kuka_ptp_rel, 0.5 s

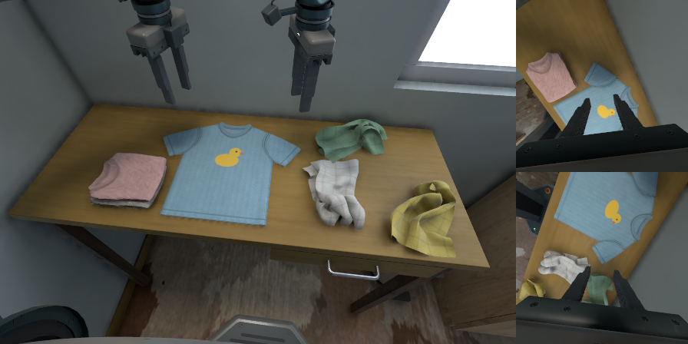R joints 120 10 -125 84 -55 68 -51, 646 -29 1037, -1 -1 -100, 94 33 -1, 54. L joints 109 43 -107 94 -76 85 -60, 642 274 1033, 0 0 -100, 95 -32 0, 55. Torso joints 697. Base. Head 7 53. Camera 131 11 1414, 60 7 -80, 12 -99 0

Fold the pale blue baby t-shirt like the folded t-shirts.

R: PTP_REL {A1 -8.03, A2 -4.62, A3 -1.13, A4 -4.43, A5 -4.46, A6 -4.27, A7 17.21}
R: GRIP(49.3)
L: PTP_REL {A1 -5.23, A2 0.01, A3 -4.04, A4 -2.17, A5 -3.79, A6 -6.96, A7 13.08}
L: GRIP(49.0)
